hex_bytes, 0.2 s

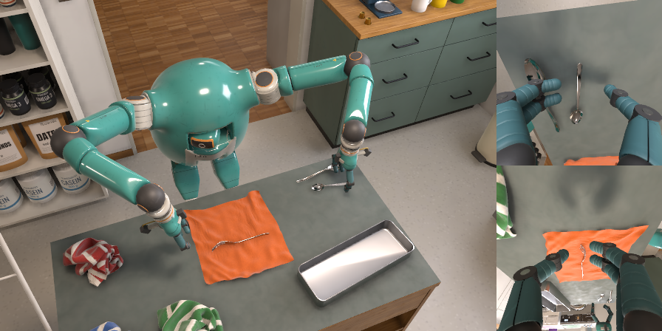R -194 1112 685, 25 96 9, -32 -1 95, 30, tips 0 -24 146, 12 23 147, -12 23 146. L 322 1201 981, 0 100 1, 21 1 -98, 62, tips 0 47 145, 12 -32 134, -12 -32 134. Base. Camera 2101, -1 76 66, 100 1 0

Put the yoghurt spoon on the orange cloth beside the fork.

800800800800800800C2080080080080080080080080080080D7FE843800800800A408007B379880084E7FD8008567FD800800800
